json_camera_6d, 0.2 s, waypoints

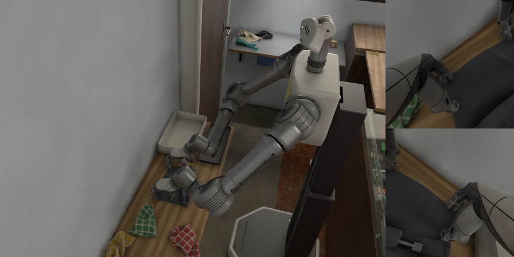R -87 209 1816, -3 75 66, -96 -21 20, 52, tips 13 16 134, 25 84 135, 7 85 135, -11 85 131. L -137 328 1678, -3 75 66, 96 21 -19, 52, tips 13 -17 134, 25 -85 136, 7 -85 135, -11 -84 132. Base. Camera 1371, 1 -75 -66
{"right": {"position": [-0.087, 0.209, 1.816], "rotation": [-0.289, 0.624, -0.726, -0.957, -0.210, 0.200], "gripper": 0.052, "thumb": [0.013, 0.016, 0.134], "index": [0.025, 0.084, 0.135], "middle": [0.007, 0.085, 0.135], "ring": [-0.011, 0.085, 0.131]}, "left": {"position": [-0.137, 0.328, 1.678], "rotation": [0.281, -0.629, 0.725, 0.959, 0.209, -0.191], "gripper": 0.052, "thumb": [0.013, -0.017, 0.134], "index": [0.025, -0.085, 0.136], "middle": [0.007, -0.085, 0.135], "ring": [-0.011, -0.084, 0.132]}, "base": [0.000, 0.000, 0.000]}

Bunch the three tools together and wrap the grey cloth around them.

{"right": {"position": [-0.085, 0.210, 1.816], "rotation": [-0.289, 0.624, -0.726, -0.957, -0.212, 0.199], "gripper": 0.044, "thumb": [0.014, 0.020, 0.134], "index": [0.025, 0.079, 0.135], "middle": [0.007, 0.080, 0.135], "ring": [-0.011, 0.080, 0.131]}, "left": {"position": [-0.135, 0.329, 1.679], "rotation": [0.281, -0.630, 0.724, 0.959, 0.211, -0.188], "gripper": 0.043, "thumb": [0.014, -0.022, 0.134], "index": [0.025, -0.080, 0.136], "middle": [0.007, -0.080, 0.135], "ring": [-0.011, -0.079, 0.132]}, "base": [0.000, 0.000, 0.000]}
